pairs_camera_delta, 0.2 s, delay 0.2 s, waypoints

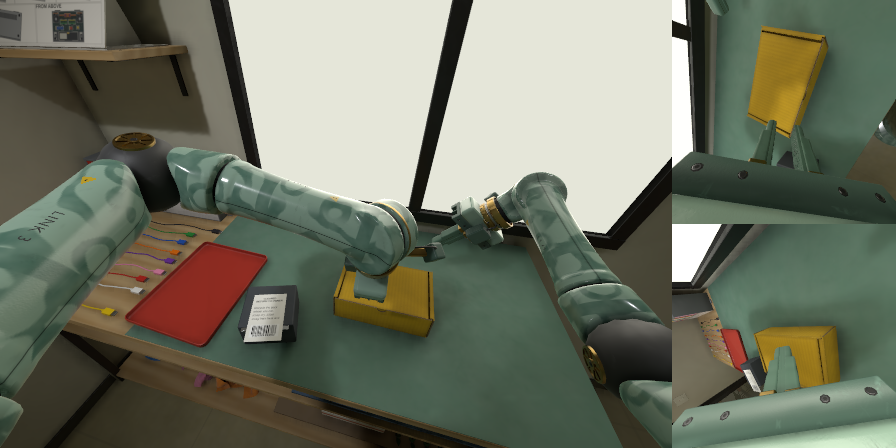R 247 42 611, -61 45 65, 74 62 26, 0. L 70 104 489, 10 43 90, -20 89 -41, 22. Base. Head 14 38. Camera 582, 0 -79 -62

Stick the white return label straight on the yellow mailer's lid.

R: position x=-2 y=+22 z=-18 rotation rx=-4.6 ry=+10.1 rz=-12.5 | L: position x=-85 y=+40 z=-1 rotation rx=+22.3 ry=-0.2 rz=-5.1 | base forward=+0 left=+0 turn_left=+0.0 | head pan=-0.4 tilt=+0.1
